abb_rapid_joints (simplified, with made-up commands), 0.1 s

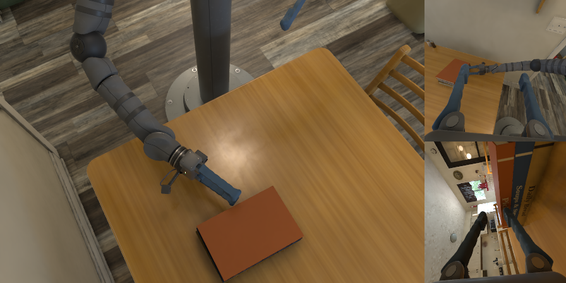R joints 40 31 -60 67 5 18 126, 737 -117 842, 76 64 -8, -6 -5 -100, 41. L joints 51 43 -30 140 -127 78 -6, 429 26 1182, 40 -83 -40, -90 -43 0, 124. Camera 994 -210 1806, -40 7 -91, 24 97 -3
T_ROB_R: MoveAbsJ [40.0,31.4,-60.1,66.6,5.4,18.2,125.8], v10, fine, tool0;
T_ROB_R: g_MoveTo 40.9;
T_ROB_L: MoveAbsJ [51.4,43.1,-29.9,140.4,-127.0,78.3,-5.8], v10, fine, tool0;
T_ROB_L: g_MoveTo 124.0;

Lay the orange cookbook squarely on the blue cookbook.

T_ROB_R: MoveAbsJ [39.3,40.4,-61.1,81.4,9.8,8.0,130.9], v600, fine, tool0;
T_ROB_R: g_MoveTo 79.2;
